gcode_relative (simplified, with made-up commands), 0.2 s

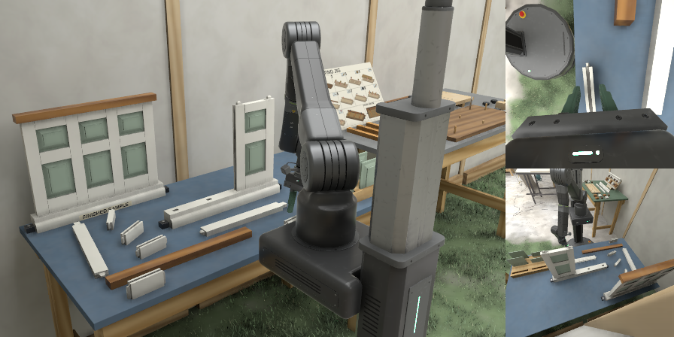R 411 -238 72, -2 26 -97, 100 8 0, 35. Base. Camera -674 817 821, 73 -58 -37, -63 -78 0

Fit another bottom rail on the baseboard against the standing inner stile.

G91 G1 X-0.2 Y0.7 Z-23.5
